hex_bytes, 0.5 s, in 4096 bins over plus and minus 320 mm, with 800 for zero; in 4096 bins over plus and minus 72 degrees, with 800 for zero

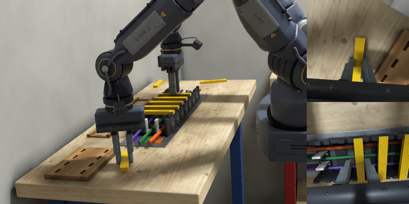R 40 352 1507, 0 100 0, -30 0 -95, 29. L -101 401 1051, 0 100 0, -100 0 -2, 17. Base. Camera 421, -2 25 97, 100 8 0

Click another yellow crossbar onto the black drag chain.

85952D79A7FE7FE77DBCC6687806787CF8215C5FFF800800800
